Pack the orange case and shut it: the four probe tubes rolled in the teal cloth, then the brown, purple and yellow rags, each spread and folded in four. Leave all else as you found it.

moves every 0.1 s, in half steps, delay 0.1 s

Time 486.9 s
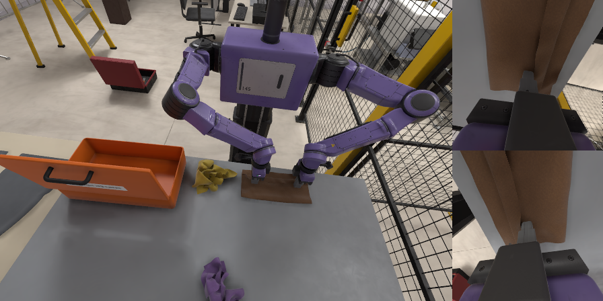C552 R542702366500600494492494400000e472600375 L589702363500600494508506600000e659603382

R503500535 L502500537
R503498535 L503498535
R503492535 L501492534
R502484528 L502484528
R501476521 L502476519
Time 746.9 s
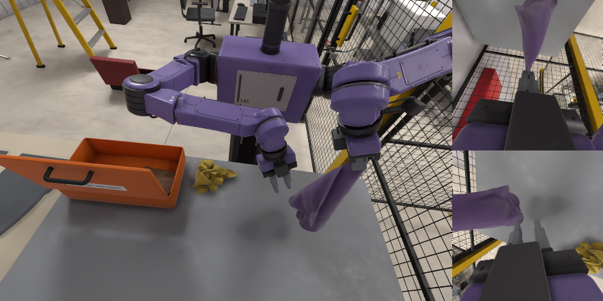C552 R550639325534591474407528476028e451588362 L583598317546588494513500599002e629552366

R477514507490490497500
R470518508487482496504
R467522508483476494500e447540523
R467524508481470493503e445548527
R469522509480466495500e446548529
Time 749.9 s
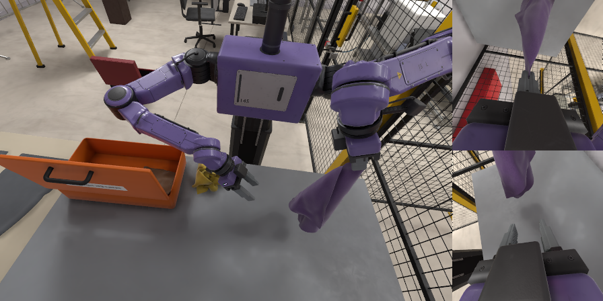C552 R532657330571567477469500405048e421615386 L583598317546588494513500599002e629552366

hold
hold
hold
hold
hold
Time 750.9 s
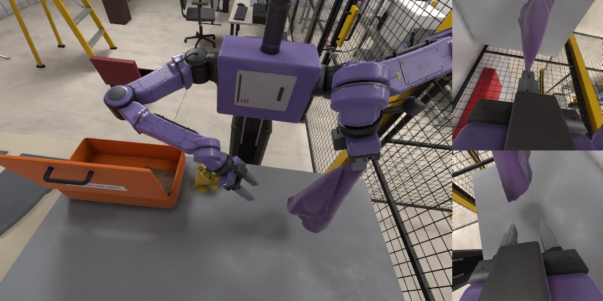C552 R532657330571567477469500405048e421615386 L583598317546588494513500599002e629552366

hold
hold
hold
hold
hold
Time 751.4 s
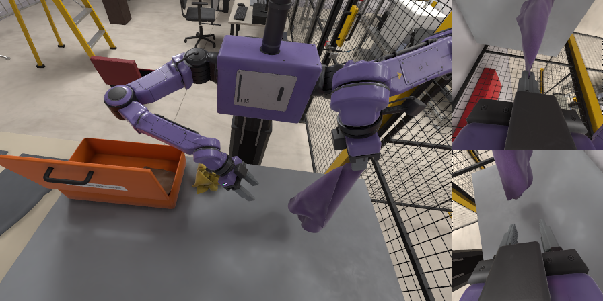C552 R532657330571567477469500405048e421615386 L583598317546588494513500599002e629552366

hold
hold
hold
hold
hold
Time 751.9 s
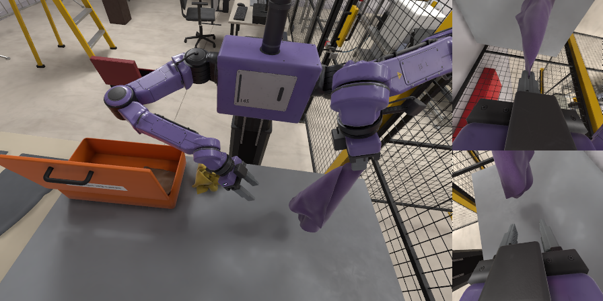C552 R532657330571567477469500405048e421615386 L583598317546588494513500599002e629552366

hold
hold
hold
hold
hold
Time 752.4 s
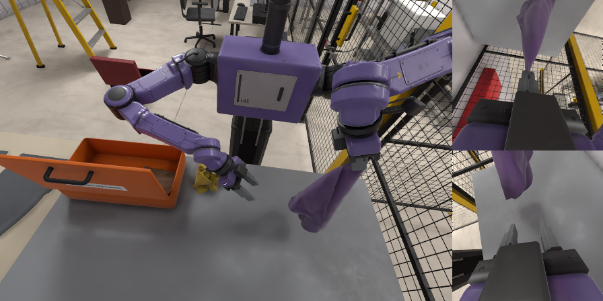C552 R532657330571567477469500405048e421615386 L583598317546588494513500599002e629552366

hold
hold
hold
hold
hold
hold
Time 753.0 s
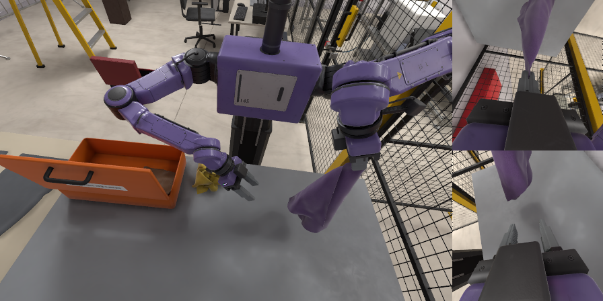C552 R532657330571567477469500405048e421615386 L583598317546588494513500599002e629552366

hold
hold
hold
hold
hold
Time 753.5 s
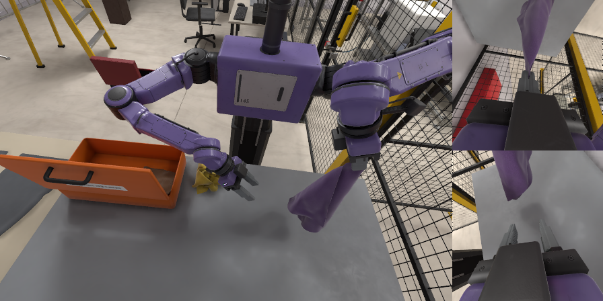C552 R532657330571567477469500405048e421615386 L583598317546588494513500599002e629552366

hold
hold
hold
hold
hold
hold
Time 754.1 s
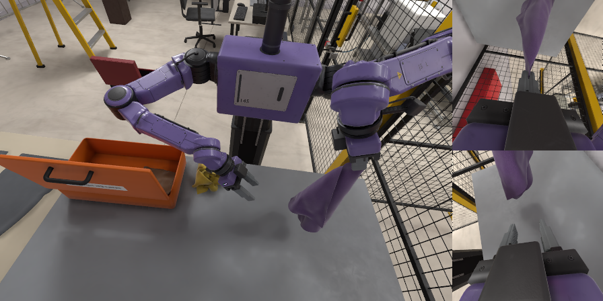C552 R532657330571567477469500405048e421615386 L583598317546588494513500599002e629552366

hold
hold
hold
hold
hold
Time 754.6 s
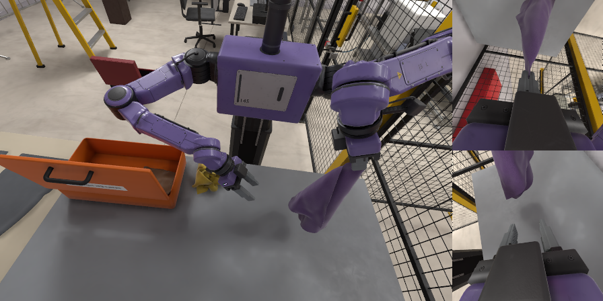C552 R532657330571567477469500405048e421615386 L583598317546588494513500599002e629552366

hold
hold
L500500500500504500500
R500498500500498500500 L502500501500506500500
R503498499 L502500501500512500500
R504498497498496499497 L502498501500516500500
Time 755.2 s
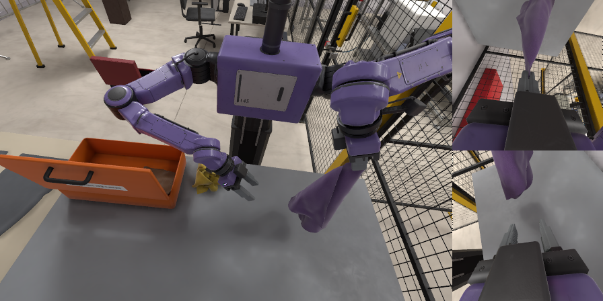C552 R532657330571567477469500405048e421615386 L583598317546588493516500599002e629552366

R505498498498494499500 L500500500498524499500
R505498498499492497500 L501500498498530499500
R506498496499492497500 L501500498500534500500
R506498496499492497500 L503500499500534500500
R506498496499492497500 L502500501500534500500
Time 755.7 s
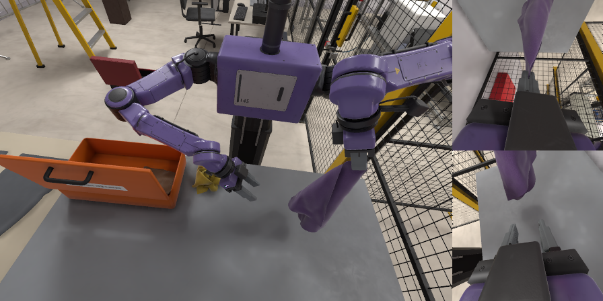C552 R533656329573565480474499403045e422615385 L584598317544588483536500593002e633555365

R506498496501492498497 L500500500500534500500
R506498496501492498500 L500500500500534500500
R506498496499494497500 L500498500500534500500
R506498496499494497500 L500500500500534500500
R506498496499492497500 L500500500500534500500
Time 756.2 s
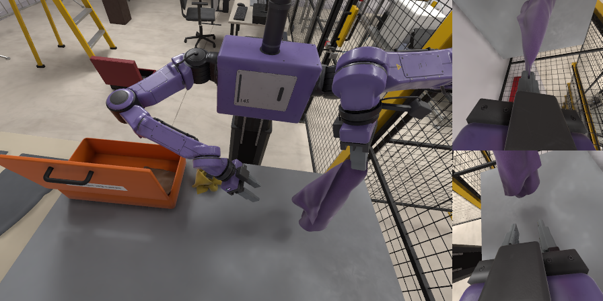C552 R535656328575564485480500402042e424616383 L584598317537588471562500579002e640562364

R509498495499492497500 L499500502500534500500
R509498495499492497500 L500498500500532500500
R509498495500492496500 L499500502500534500500
R509498495500492496497 L499500502500534500500
R511498496 L499500502500534500500
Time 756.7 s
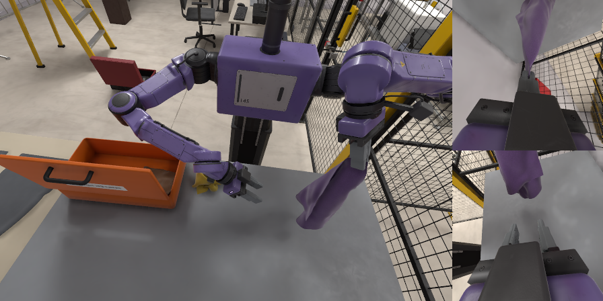C552 R536656327578562489486500401042e425617382 L584598317529588463579500562002e645567364

R512498495499494497500 L498500499500534500500
R513498495499492497500 L500500500500534500500e519540494
R513498495499492497500 L500500500500534500500
R513498495500492496500 L501500498500534500500
R513498495500492496500e513516491 L501500498500532500500
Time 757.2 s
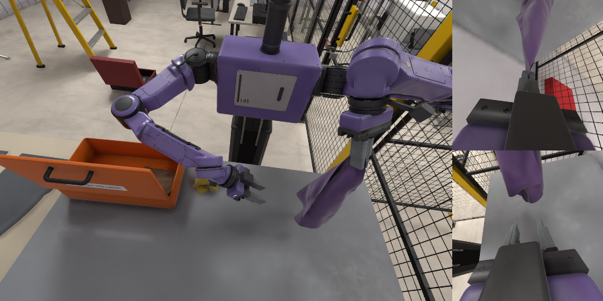C552 R539655326579560493492499400039e428619379 L583598317518588456592500539002e650575363

R512498495 L500500500500534500500
R513498495501494498500 L498500499500534500500
R514496494500494496500 L498500499500534500500
R514498494500492496500 L500500500500534500500
R515500496 L500500500500534500500
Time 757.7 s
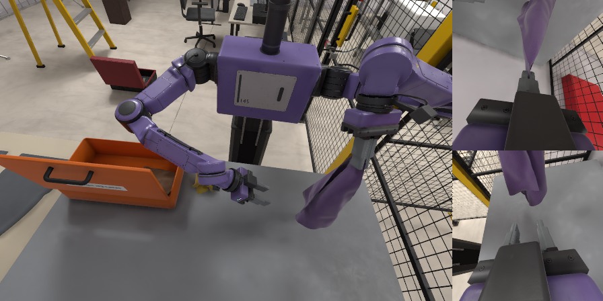C552 R543655324582558498498500400039e431622377 L583598317505588453599500511002e654584364

R513500495499494497497 L500500500500534500500
R515498496500494496497 L500500500500534500500
R513498495500494496500 L499500502500534500500
R513498495500494496500 L499500502500534500500
R513498495 L500500500500534500500e509526504
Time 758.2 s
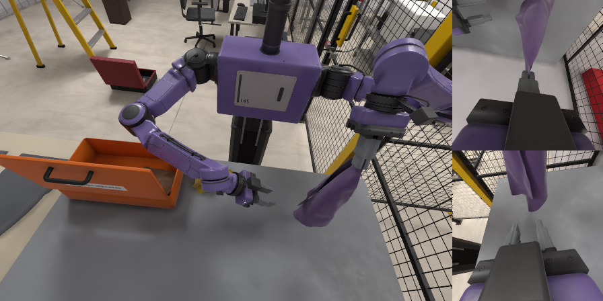C552 R546655323583555502503500400036e434623374 L583598317493588453599500484002e658589366

R513498495499494497500 L500500500500534500500
R513498495499494497500 L501500503500532500500
R513498495 L501500503500528500500
R511498496501496498500 L499498502500524500500
R506498496501498498500 L499500502500518500500
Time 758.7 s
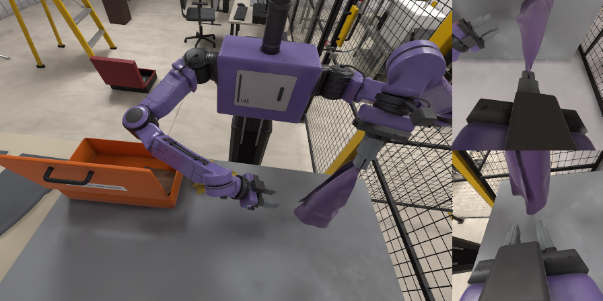C552 R549654322584554505506499400036e437624373 L584598317483588456593500463002e659593367

L499498502500512500500
R502500501
hold
L500500500
R500500500
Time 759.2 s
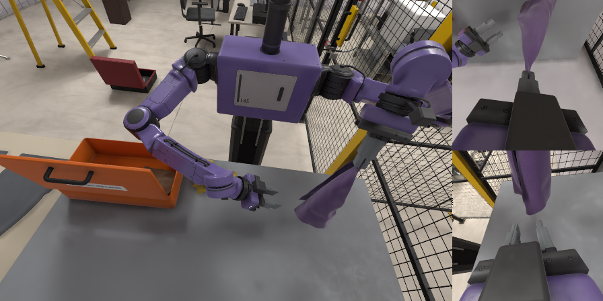C552 R549654322584553506507500400036e438624372 L583598318480588457590500456002e660594368

hold
hold
hold
hold
hold
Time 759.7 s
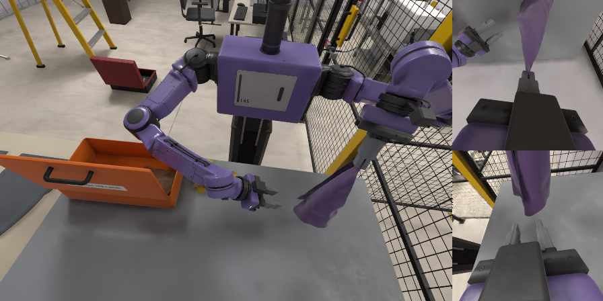C552 R549654322584553506507500400036e438624372 L583598317480588457590500456002e660594368

hold
hold
hold
hold
hold
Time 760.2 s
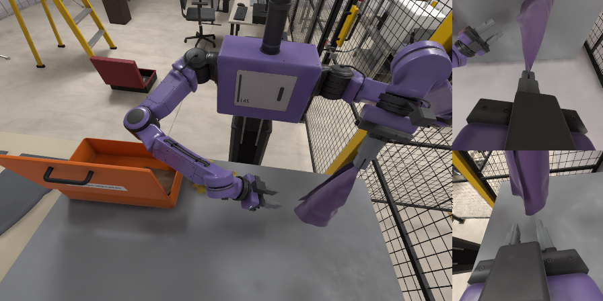C552 R549654322584553506507500400036e438624372 L583598317480588457590500456002e660594368

hold
hold
hold
hold
hold
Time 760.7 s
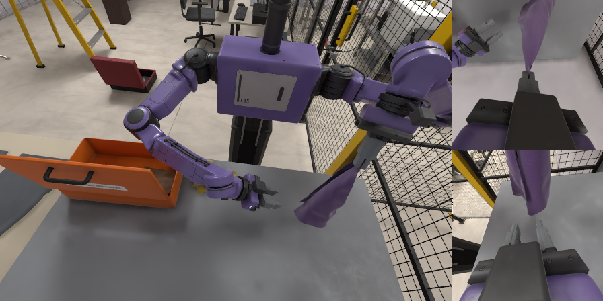C552 R549654322584553506507500400036e438624372 L583598317480588457590500456002e660594368

hold
hold
hold
hold
hold
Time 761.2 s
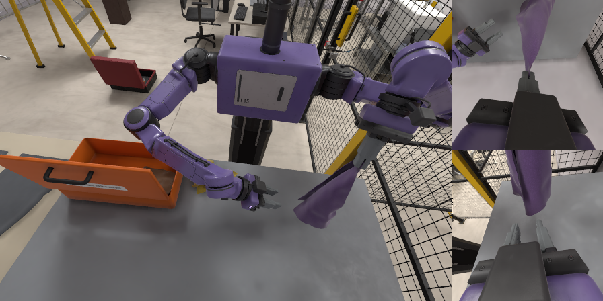C552 R549654322584553506507500400036e438624372 L583598317480588457590500456002e660594368

hold
hold
hold
hold
hold
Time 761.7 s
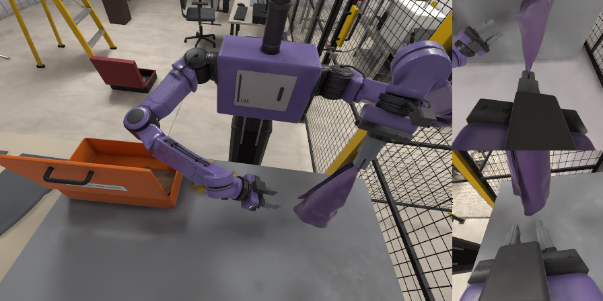C552 R549654322584553506507500400036e438624372 L583598317480588457590500456002e660594368

hold
hold
hold
hold
hold
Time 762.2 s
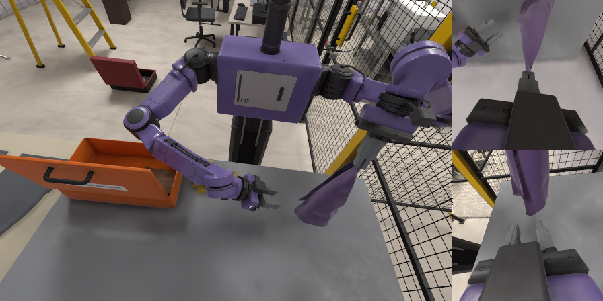C552 R549654322584553506507500400036e438624372 L583598317480588457590500456002e660594368

hold
hold
hold
hold
hold
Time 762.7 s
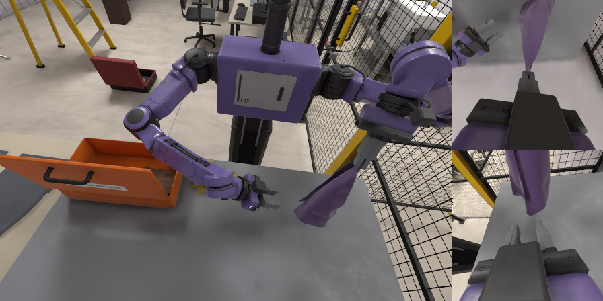C552 R549654322584553506507500400036e438624372 L583598317480588457590500456002e660594368

hold
hold
hold
hold
hold
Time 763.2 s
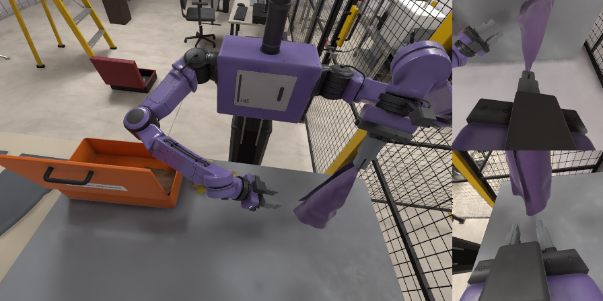C552 R549654322584553506507500400036e438624372 L583598317480588457590500456002e660594368

hold
hold
hold
hold
hold
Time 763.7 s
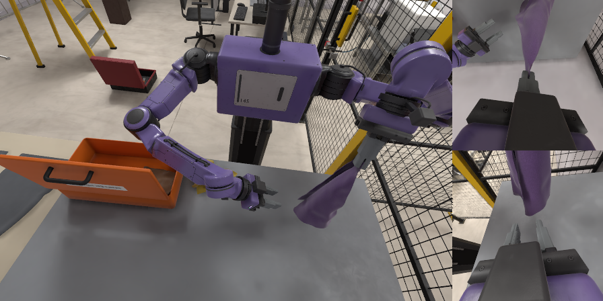C552 R549654322584553506507500400036e438624372 L583598317480588457590500456002e660594368

hold
hold
hold
hold
hold
hold
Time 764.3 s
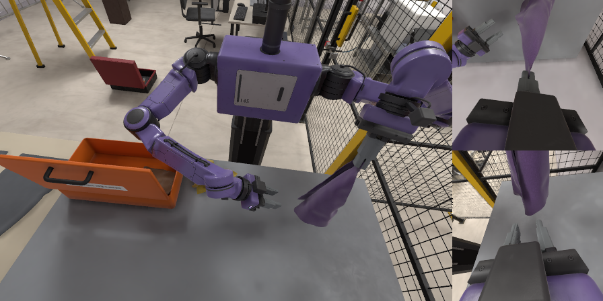C552 R549654322584553506507500400036e438624372 L583598317480588457590500456002e660594368

hold
hold
hold
hold
hold
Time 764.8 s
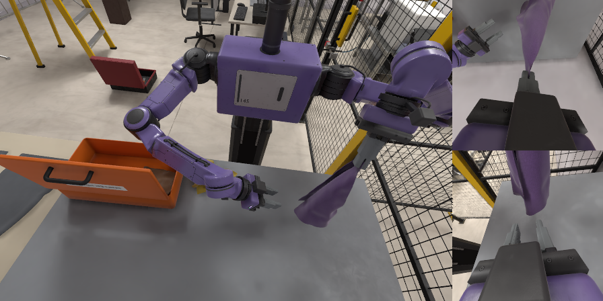C552 R549654322584553506507500400036e438624372 L583598317480588457590500456002e660594368

hold
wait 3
R504500502501498498500
R508500502499498497497
R515500501500498496500
R522502500501498494500e518520495
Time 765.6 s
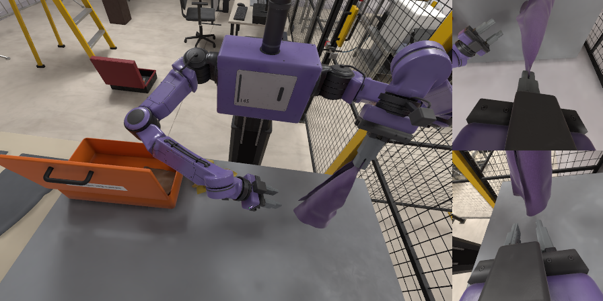C552 R550654322585552507508500400033e439625372 L583598317480588457590500456002e660594368

R533502501503496490500
R541502502502494487495
R545504504502494487500
R547504505502494487500
R547504505502494487500
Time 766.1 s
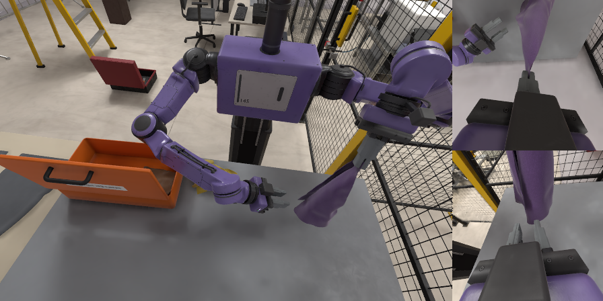C552 R557655322588546510511500401028e444629370 L583598317480588457590500456002e660594368

R547504505502494487500
R546504507502494487500
R543506508501496489497
R537504507500496491500e532524498
R530504506501498494500
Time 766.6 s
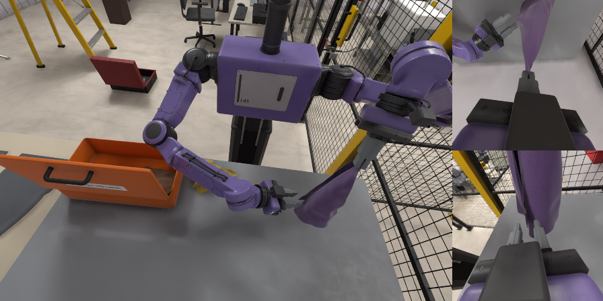C552 R569656324592537515516500401025e454635368 L583598317480588457590500456002e660594368

R521504503500498496500
R514500503
hold
hold
hold
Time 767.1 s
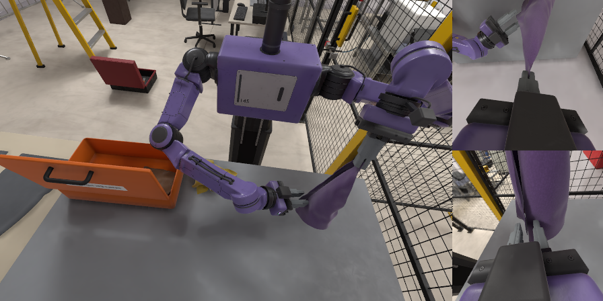C552 R573656324592535517518500402025e456637368 L583598317480588457590500456002e660594368

hold
hold
hold
hold
hold
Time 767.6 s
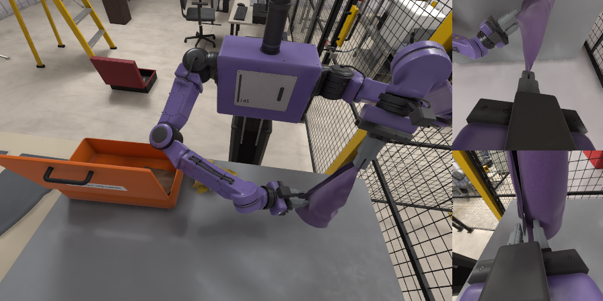C552 R573656324592535516518500402025e456637368 L583598317480588457590500456002e660594368

hold
R503502504500500500497
R505502504
R506502505501500498492
R505502504
R503502504500500500500
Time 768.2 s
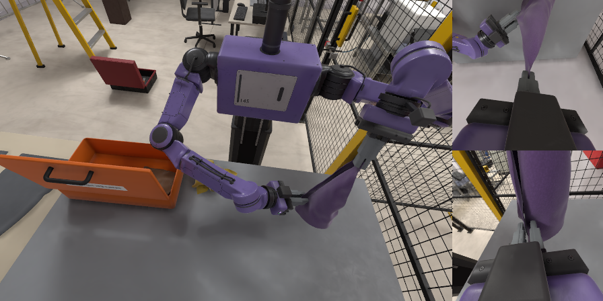C552 R574657325593534517518500402013e457638368 L583598317480588457590500456002e660594368

R502500501
hold
R500500500500500500493
R500500500500500500493
R500500500500500500495
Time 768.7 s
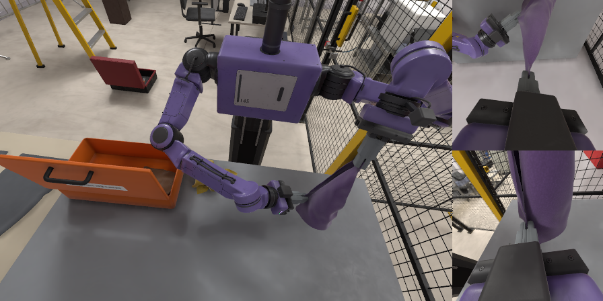C552 R574657325592534517518500402003e457637368 L583598317480588457590500456002e660594368

hold
hold
hold
hold
hold
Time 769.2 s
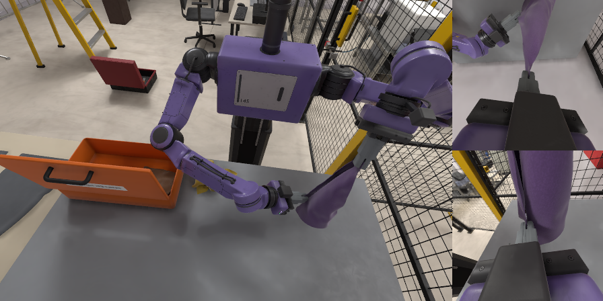C552 R574657325592534517518500402002e457637368 L583598317480588457590500456002e660594368

hold
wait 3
R496500503 L500500500500498500500
R494498504501500503500 L501500503502496501500
R490498506502500505500 L505500504504492500500
R487494509501502507500 L508500506506486501500
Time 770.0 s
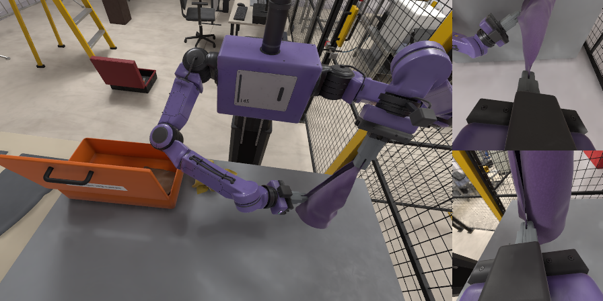C552 R573657326592535517518500402002e456637368 L584598318480588458591500458002e660594368

R480494513501502512500 L512502508508480502500
R475490515502502514500 L513502511510474503500
R472490516501502516500 L514504513512472503500
R472490516501504516500 L514504513512472503500
R472488516503504517500 L514504513513472502500
